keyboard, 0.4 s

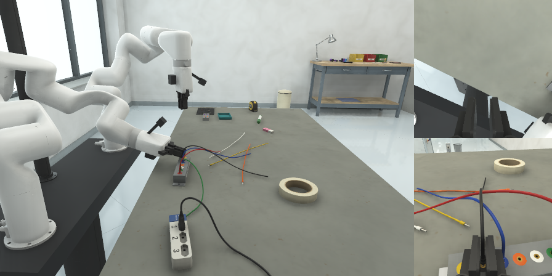R -101 385 921, 95 22 -21, -21 0 -98, 5. L -101 255 1147, 0 100 0, 46 0 -89, 13. Camera 446, 0 34 94, 100 -1 0

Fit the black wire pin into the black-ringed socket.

R> a1 f7 x5
